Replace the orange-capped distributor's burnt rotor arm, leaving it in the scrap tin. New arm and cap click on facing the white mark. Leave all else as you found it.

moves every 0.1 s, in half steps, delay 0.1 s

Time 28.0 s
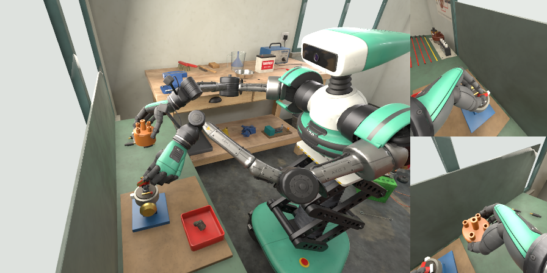C533 R450594407464572441415500552065t515506624i521585625m504586625r487580621l473581610e531584492 L460608361432573500499499600000t516467624i517450623m506456568r490459561l479460555e565606355

hold
hold
Lm500500501
Lt499503500i499492501m500500502r500500502l500500501
Lt498512501i498479502r500501503l500500502
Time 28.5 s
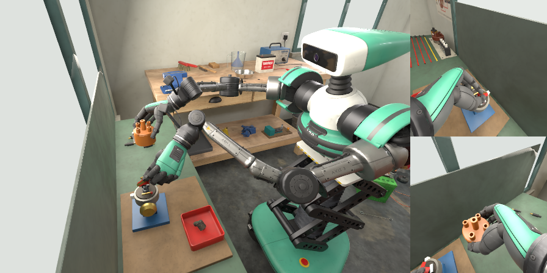C533 R450594407464572441415500552065t515506624i521585625m504586625r487580621l473581610e531584492 L460608361432573500499499600000t517467624i517451624m506456569r490459561l479460555e565606355

Lt498517501i498474502m500500502r500501504
Lt499515500i499480500m500500502l500500502
Lt500508500m500500502r500500502l500500502
Lt500502500i500497500m500500502
Lm500500502
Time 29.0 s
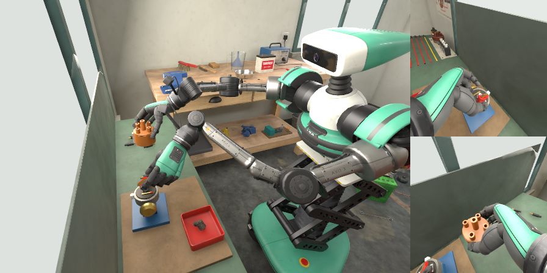C533 R450594407464572441415500552065t515506624i521585625m504586625r487580621l473581610e531584492 L460609361432573500499499600030t515484624i515423625m506456572r490460566l478460559e565606355

Ll501501501
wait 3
L502498500
L504494499
L506490499
L508486500
L508486500
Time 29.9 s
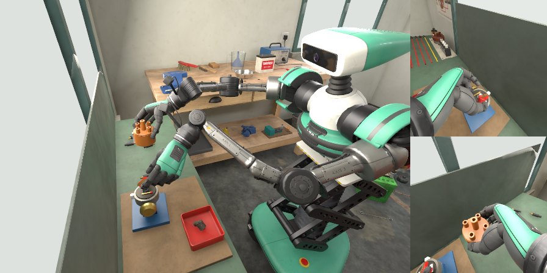C533 R450594407464572441415500552065t515506624i521585625m504586625r487580621l473581610e531584492 L461608361432573500499499600029t515484625i515423626m506456574r490460566l479461560e565606354

L506488499
L506490501
L504492501
Rt502548488r501494500
hold
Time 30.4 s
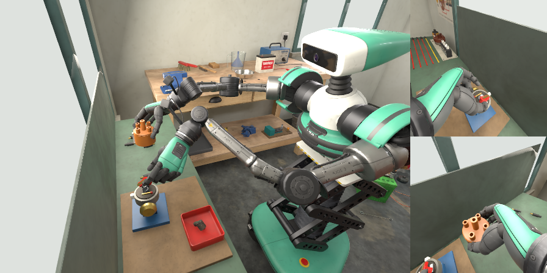C533 R450594407464572441415500552065t515506624i521585625m504586625r487580621l473581610e531584492 L462605361432573500499499600029t515484625i515423626m506456574r490460566l479461560e565606354

hold
hold
L502498500494510499500
L500496500489520496500
L500496500483530493500
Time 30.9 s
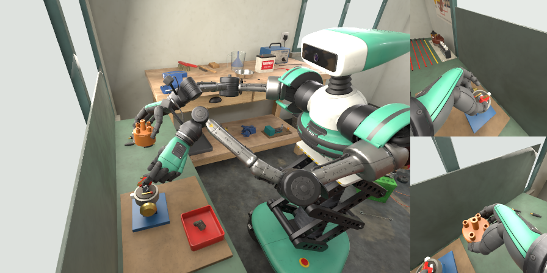C533 R450594407464572441415500552065t515506624i521585625m504586625r487581622l473581610e531584492 L462605361432574501503501600029t515484625i515423626m506456574r490460566l479461560e565606353

L500498500481534492500
L500498502481536494500
L498498502481534494500
L498496502479534492500
L500496502479536492500
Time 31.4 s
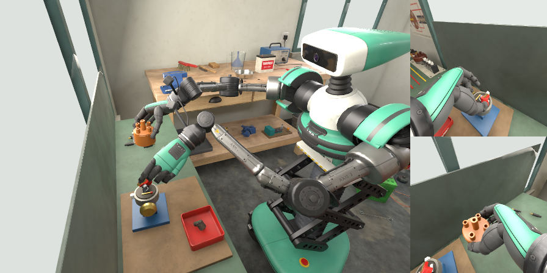C533 R450594407464572441415500552065t515506624i521585625m504586625r487581622l473581610e531584492 L462605361439579508532516593029t515484625i515423626m506456574r490460566l479461560e568608346

L500494502481536494500e511494465
L500496500481534494500
L498496502481534492500
L498498502481536492500
L498496502481536492500
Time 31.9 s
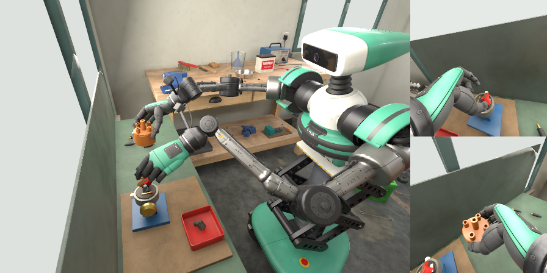C533 R450594407464572441415500552065t515506624i521585625m504586625r487581622l473581610e531584492 L462604362448584511560528575029t515484625i515423626m506456574r490460566l479461560e571607339

L500496502481536494500
L499496504481536494500
L500496502481534494500
L498496502481534492500
L498496502481536492500
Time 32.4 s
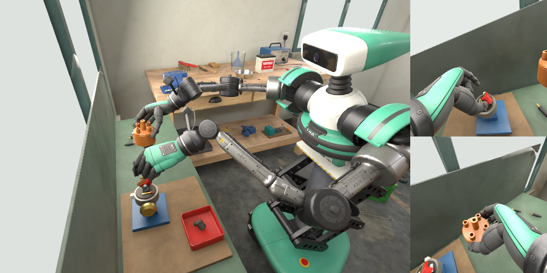C533 R450594407464572441415500552065t515506624i521585625m504586625r487581622l473581610e531584492 L461604362456589512580533550029t515484625i515423626m506456574r490460566l479461560e572605334

L498496502481536492500
L500496502481534494500
L499496504479534494500
L499498504479534492500
L497496504481536492500
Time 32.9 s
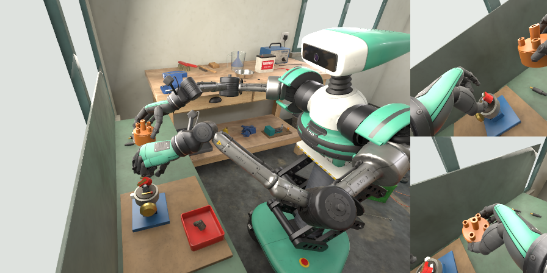C533 R450594407464572441415500552065t515506624i521585625m504586625r487581622l473581610e531584492 L461604363466594507593533514029t515484625i515423626m506456574r490460566l479461560e572601331

L499498504481536492500
L499496504481536494500
L499498504481534492500
L497498504481534492500
L499498504479534492500
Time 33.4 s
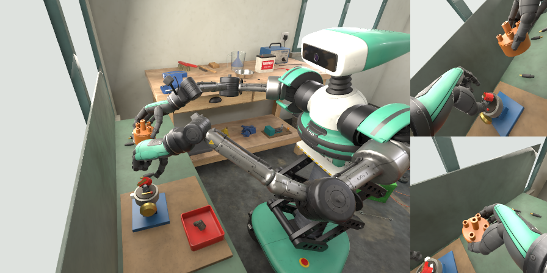C533 R450594407464572441415500552065t515506624i521585625m504586625r487581622l473581610e531584492 L461603364474597501594525479029t515484625i515423626m506456574r490460566l479461560e570595332

L499496504479536494500
L499496504481536494500
L499498504481534494500
L499498504483530495500
L499498504487524493500
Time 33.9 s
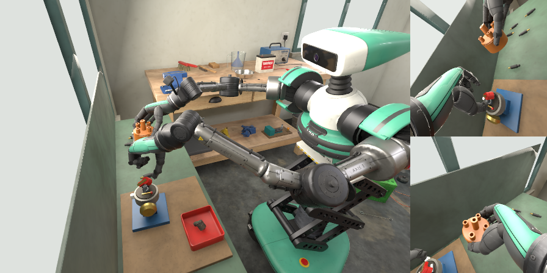C533 R450594407464572441415500552065t515506624i521585625m504586625r487581622l473581610e531584492 L461603364479597491584514448029t515484625i515423626m506456574r490460566l479461560e567589337

L500496502491518496500
L500498500494510497500
L502498500496506499500
hold
hold
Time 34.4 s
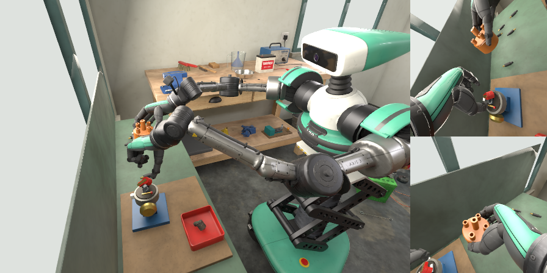C533 R450594407464572441415500552065t515506624i521585625m504586625r487581622l473581610e531584492 L460603364480597488578508438029t515484625i515423626m506456574r490460566l479461560e565585340

hold
L500500500
L500502500t500497500i500503500
L498514498502498500500t500495500i500505500
L499526496504496499500t500495500i500506500
L497536493506494499500t500495500i500506500
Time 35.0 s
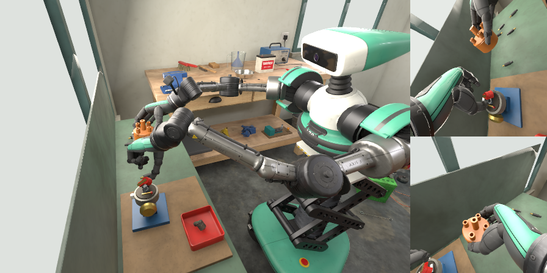C533 R450594407464572441415500552065t515506624i521585625m504586625r487581622l473581610e531584492 L460605364480597488578508438024t515480625i515426626m506456574r490460566l479461560e565586340

L497536495t500496500i500506500
L498532498502498500500t500496500i500506500
L500520500t500495500i500506500
L500510500t500495500i500506500
L500504500t500495500i500506500
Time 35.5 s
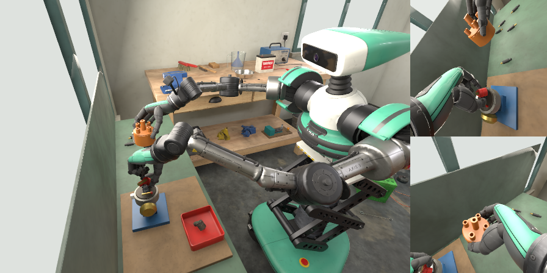C533 R450594407464572441415500552065t515506624i521585625m504586625r487581622l473581610e531584492 L460612363481598490580510440013t515474625i516435626m506456574r490460566l479461560e566590339

Lt500495500i500507500e501494496
Lt500496499i500505499
Lt501489497i502511496m500500498r500500498l500499498
Lt502482494i503517493m500500497r500500497l500500497
Lt502481494i503518493m500500497l501500497
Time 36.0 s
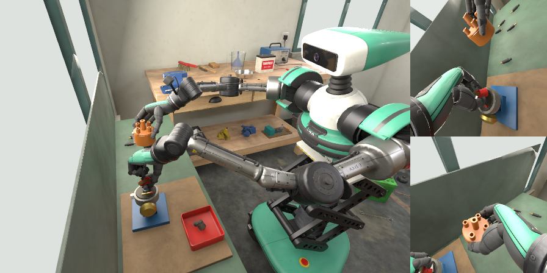C533 R450594407464572441415500552065t515506624i521585625m504586625r487581622l473581610e531584492 L460613363481598490580510440009t515471625i516439626m506456573r490460565l479461559e566590339

Lt502480494i503519493m500500497r500500497l501500497
Lm500500497r500500497
L502496500m500500497r500500497l500500498
L502492502m500500497r500500497l500500498
L502486502
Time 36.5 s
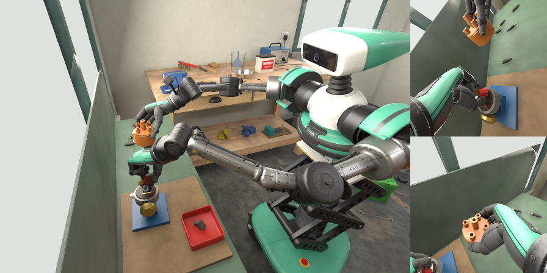C533 R450594407464572441415500552065t515506624i521585625m504586625r487581622l473581610e531584492 L460613363481598490580510440008t515471624i515439626m506456568r490460561l479461555e566590339

L502480502m500500497r500499497l500499498
L502474502498500502500
L502470502491500502500m500500497l500499498
L500474500483502505500m500500497r499499499l500499499
L499484496474502507500
